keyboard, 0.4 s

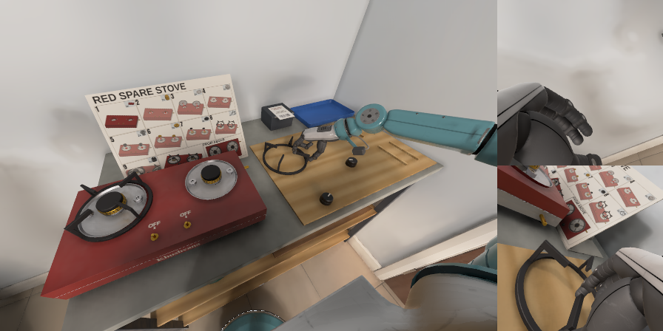R 196 401 445, -19 98 9, -88 -21 42, 28, tips 15 16 124, 15 76 125, 6 44 71. L -651 268 121, 0 100 0, 65 0 -76, 22, tips 15 -28 124, 23 -65 125, 7 -65 125. Base. Head -23 46. Camera 1275, 0 72 70, 100 0 0

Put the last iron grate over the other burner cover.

R> a2 r36 s1 x15 middle 0 0 -3
